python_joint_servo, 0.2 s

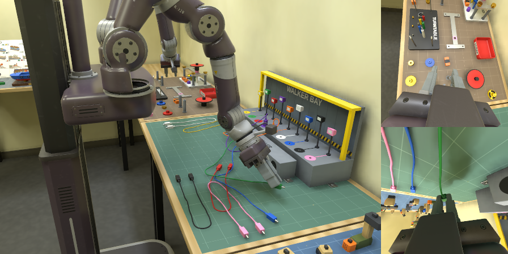R joints 4 26 86 57 60 -37 156, 438 -332 54, 40 -55 -73, 71 69 -12, 12. L joints 44 28 34 102 49 -26 -18, 346 559 186, 16 60 -78, 97 -23 3, 36. Torso joints 783. Base. Camera -3 -980 531, 26 89 -38, 96 -28 -1
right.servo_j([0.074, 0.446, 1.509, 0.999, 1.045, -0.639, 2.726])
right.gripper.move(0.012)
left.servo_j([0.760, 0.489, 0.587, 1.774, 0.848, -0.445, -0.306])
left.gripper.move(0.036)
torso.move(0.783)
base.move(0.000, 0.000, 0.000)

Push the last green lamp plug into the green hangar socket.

right.servo_j([-0.074, 0.299, 1.470, 1.268, 1.200, -0.759, 2.499])
right.gripper.move(0.000)
left.servo_j([0.760, 0.475, 0.631, 1.739, 0.856, -0.441, -0.315])
torso.move(0.786)
